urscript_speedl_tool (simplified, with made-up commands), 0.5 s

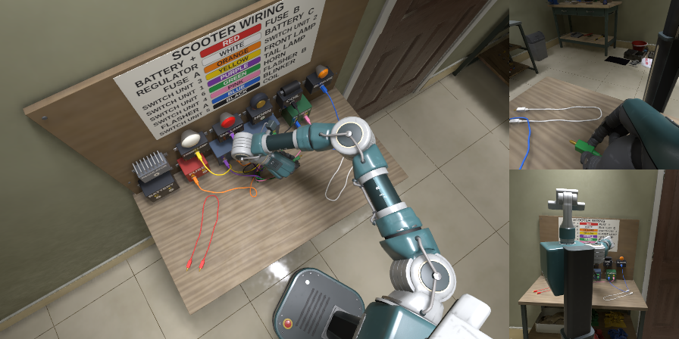R 132 988 391, 45 78 42, 68 0 -73, 0, tips 17 38 124, 16 57 125, 6 45 62, -10 43 56, -22 42 51. Base. Camera 1127, 0 94 34, 100 0 0

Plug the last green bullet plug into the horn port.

speedl(in_tool([0.031, -0.079, -0.031, 0.69, -0.03, -0.84]), a=5)
rq_move(255)
set_thumb([-0.001, -0.003, 0.002])
set_index([0.000, 0.005, 0.003])
set_middle([0.000, 0.000, 0.000])
set_ring([0.000, 0.000, 0.000])
set_little([0.000, 0.000, 0.000])
set_base([0.000, 0.000, 0.000])
